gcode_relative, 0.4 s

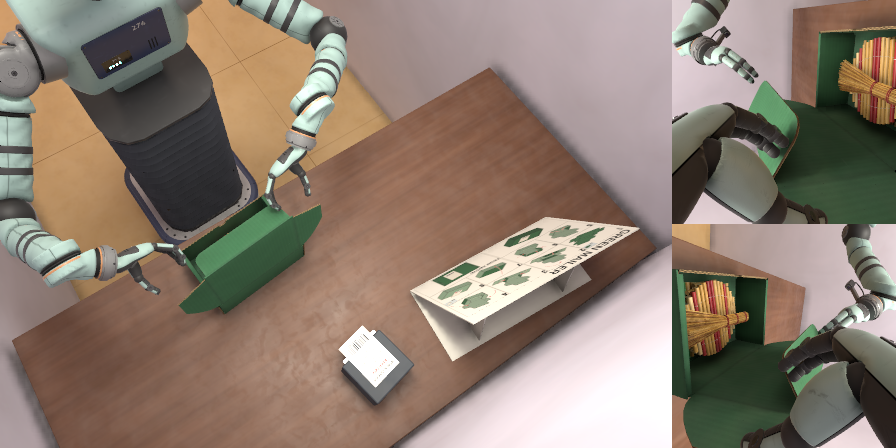R 580 -204 1004, 66 24 -71, -33 94 1, 60, tips 13 3 104, 18 76 105, 3 76 105. L 586 98 1006, 67 -17 -72, 16 98 -8, 61, tips 13 -3 104, 17 -77 105, 3 -76 105. Base. Camera 1007 -138 2051, -28 25 -93, 60 80 3

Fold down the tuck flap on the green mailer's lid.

T1 G91 G1 X0.0 Y0.0 Z0.0 A0.0 B0.0 C0.0 S60.2
T2 G91 G1 X3.0 Y1.9 Z-0.3 A3.2 B-2.2 C-7.6 S59.3
T2 M100 (index) 1.3 0.3 0.6
